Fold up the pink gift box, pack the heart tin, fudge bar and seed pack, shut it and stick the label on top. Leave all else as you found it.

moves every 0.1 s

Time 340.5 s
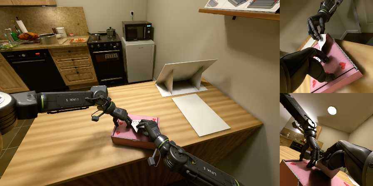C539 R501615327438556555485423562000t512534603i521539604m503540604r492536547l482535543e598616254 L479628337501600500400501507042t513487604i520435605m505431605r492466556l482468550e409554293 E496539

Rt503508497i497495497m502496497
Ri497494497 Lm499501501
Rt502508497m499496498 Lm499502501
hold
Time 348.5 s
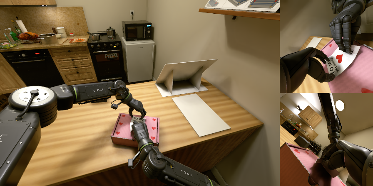C540 R495622330473567569477426563000t512533604i516540604m505540603r492536547l482535543e582623258 L499625349500600500401500515040t513487604i520435605m505435605r492466556l482468550e431557302 E496539

L505513497
L501508498
Lt500499500
Rt503510496i500491496
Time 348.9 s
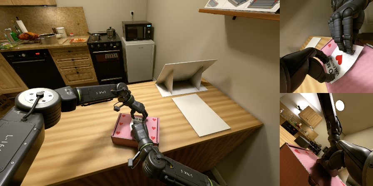C539 R495622330473567569477426563000t512532604i516540604m505540604r492536547l482535543e582623258 L501627348500600500401500515040t513488604i520435605m505435605r492466556l482468550e433559302 E496539

Rt504512495i500490495m500497498
Rt504514494i500489494m499496498 Lt500498500
Rt503511496i500490495
Rt501503499i500497499m500499499 Lm500499501
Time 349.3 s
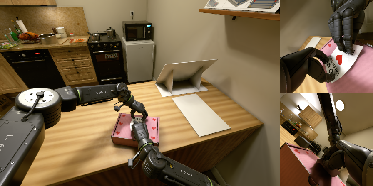C539 R495622330473567569477426563000t512533603i516540604m504540604r492536547l482535543e582623259 L501627349500600500401500515040t513488604i520435605m505435605r492466556l482468550e433559302 E496539

Rt500499500i500501500m501501500 Lt500497500
Rt501498500i501501500m501502500 Lm501499501
Rt501498500i500502500m500502500
Rt500497500i500502500m500503500
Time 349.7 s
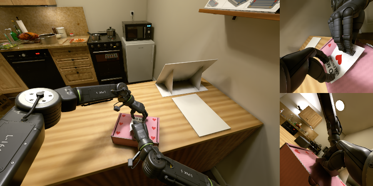C539 R495622330473567569477426563000t512531603i516542604m505542604r492536547l482535543e582623259 L501627349500600500401500515040t513488604i520435605m505435605r492466556l482468550e433559302 E496539

Rt500493500i500508500m500508500r500499501l500499501
Rt500488501i501514501m500513501r500499504l500500502 Lt499497500
Rt500487501i501512501r500499503l500499503 Lm500498501
Rt500488501i502507501r500499505l501498505 Lt498496501
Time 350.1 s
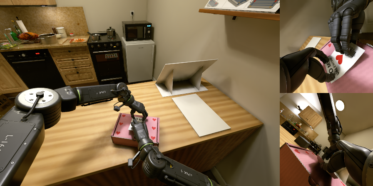C539 R495622330473567569477426563019t513522604i517554605m505554604r492535550l481535545e582623259 L501627349500600500401500515040t513487604i520435605m505435605r492466556l482468550e433559302 E496539

Rt499491500i503502500m500503501r500499504
Rr500499504l500500502
Rl500500501 L500505499
Rt500504500l500500501
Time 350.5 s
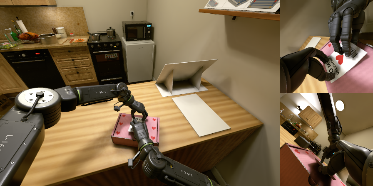C539 R495622330473567569477426563030t513514604i520556605m505556605r492534555l482533548e582623259 L501627349500600500401500515039t513486605i520435605m505434605r492466556l482468550e433559302 E496539

Rt500508500
Rl500500501 Lt498497499
hold
Lt498498499
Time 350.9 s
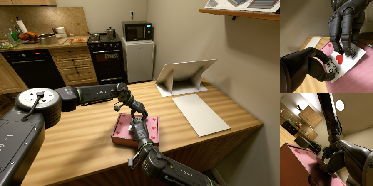C539 R495622330473567569477426563022t513521604i520556605m505556605r492534555l482533550e582623259 L501627349500600500401500515039t513487605i520435605m505434605r492466556l482468550e433559302 E496539

hold
R500500498
R500499492 Lt497497500m501499502
R500499483
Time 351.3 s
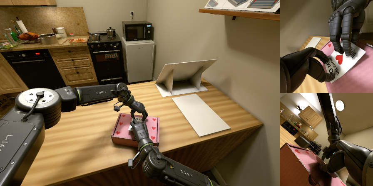C539 R495622329473567569477426563022t513522604i520556605m505557605r492534555l482533550e582624258 L501627349500600500401500515040t513487604i520435605m505434605r492466556l482468550e433559302 E496539

R499498476
R501496473e504503487
R507490473e510500489 Lt498498499
R516482478
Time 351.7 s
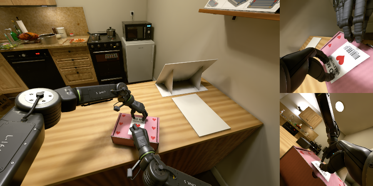C539 R495621321473567569477426563022t513522604i520556605m505557605r492534555l482533550e584624254 L501627349501600500401500515039t512486605i520435605m506435605r492466556l482468550e433559302 E496539

R525475492 Lm500498501
R533470506
R537467517
R539469521e537470516
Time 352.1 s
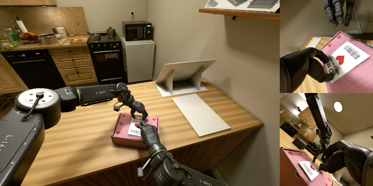C539 R506611320473567569477426563022t513522604i520556605m505557605r492534555l482533550e593619255 L501627349501600500401501515037t511485604i520435605m505435605r492466556l482468550e432559302 E496539

R541474525e540466513 Lt501500501
R543480527e541462508 Lt501501501m500497502
R545484529e540461503
R542487528e535463500
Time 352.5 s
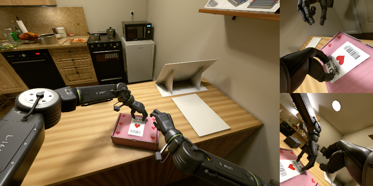C539 R521603330473567569477426563022t513522604i520556605m505557605r492534555l482533550e607606258 L501627349500600500401500515037t511485604i520435605m506435605r492466556l482468550e432559302 E496539

R528491519 Lt502502500
R513495509
hold
Lt502502501m499495502
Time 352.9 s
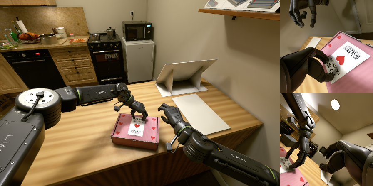C539 R528601335473567569477426563022t513522604i520556605m505557605r492534555l482533550e613600258 L501627349501600500401500515038t512486604i520435605m506436605r492466556l482468550e432559302 E496539

Lt502502501
Lt503502501
hold
Lm500495501
R499500500 Lm500494501
Lt504503500
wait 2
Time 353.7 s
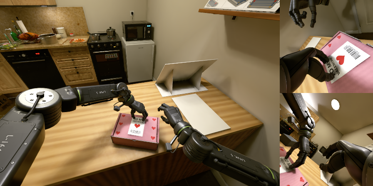C539 R528601335473567569477426563022t513522604i520556605m505557605r492534555l482533550e613600258 L501627349500600500401500515039t513486604i520435605m505435605r492466556l482468550e433559302 E496539

R499500499 Lt503504500
hold
L498504495
L497504488
L496504482
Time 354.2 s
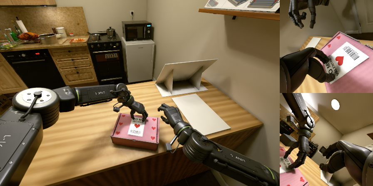C540 R528601334473567569477426563022t513522604i520556605m505557605r492534555l482533550e613600258 L500627347500600501401500515042t513489604i520435605m504434605r492466556l482468550e431558302 E496539

L496503478t502501500m501495502
R499499499 L496503482t500495500i500502500m501501501
Lt499489499i499504500m501505500r500500498l500499499
Lt499484497i499507499m501508498l501500498
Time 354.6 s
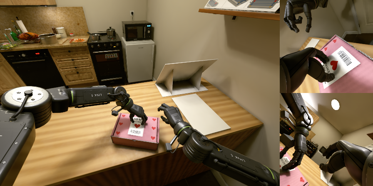C539 R528601335473567569477426563022t513522604i520556605m505557605r492534555l482533550e613600258 L500627342500600501401500515037t512486604i520437605m505435605r492466555l482467549e427556301 E496539

Lt501485497m500508498r500500497l501500498
Lt501493499i500502500m500503499l501500498
Lt499511502i501495501m500495502r500500502l500500502
Li501493502m500494502r500500502
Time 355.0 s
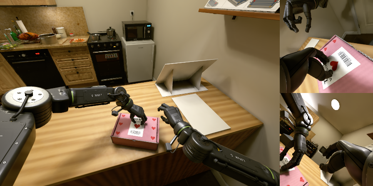C540 R528601335473567569477426563022t513522604i520556605m505557605r492534555l482533550e613600258 L500628342500600500401500515028t513479603i520439605m505439604r492467554l483467548e427557301 E496539

L498501498i501493501
L498502492t500507501i501494500m500495501r500500501
L497503484t500505501i501494500m500495501
L496503478
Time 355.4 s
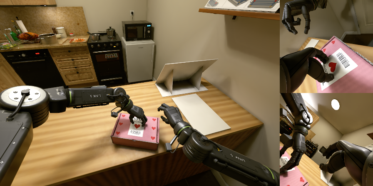C540 R528601334473567569477426563022t513522604i520556605m505557605r492534555l482533550e613600258 L499628339500600500401500515042t510488605i521431605m505435605r492467555l482467550e426556300 E496539

L495503475t502503500i499501500
L495503475i499503500m501498501
L495503475t504500500
L495503475i500502500
